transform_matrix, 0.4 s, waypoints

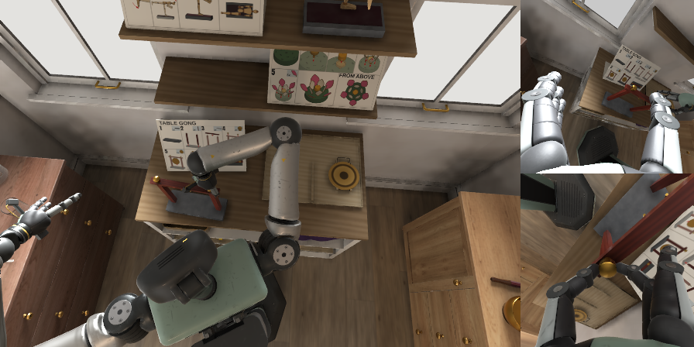R 434 -109 319, 0 1 -100, 96 28 1, 21, tips 0 -20 144, 23 84 143, 0 19 146, -23 82 143. L 522 364 505, 64 -51 -58, -31 -85 42, 126, tips 0 76 145, 23 -74 147, 0 -74 147, -23 -74 147. Base. Camera -47 -120 1479, 36 -16 -92, -42 -91 0
right matrix: -0.277 0.961 0.004 0.434 0.961 0.277 0.006 -0.109 0.005 0.006 -1.000 0.319; gripper: 0.021; thumb: 0.000 -0.020 0.144; index: 0.023 0.084 0.143; middle: 0.000 0.019 0.146; ring: -0.023 0.082 0.143
left matrix: 0.707 -0.309 0.636 0.522 0.086 -0.855 -0.511 0.364 0.702 0.416 -0.578 0.505; gripper: 0.126; thumb: 0.000 0.076 0.145; index: 0.023 -0.074 0.147; middle: 0.000 -0.074 0.147; ring: -0.023 -0.074 0.147
base: 0.000 0.000 0.000

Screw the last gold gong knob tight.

right matrix: -0.265 0.964 0.003 0.433 0.964 0.265 0.005 -0.110 0.004 0.005 -1.000 0.319; gripper: 0.009; thumb: 0.000 -0.019 0.144; index: 0.023 0.085 0.143; middle: 0.000 0.018 0.146; ring: -0.023 0.079 0.145
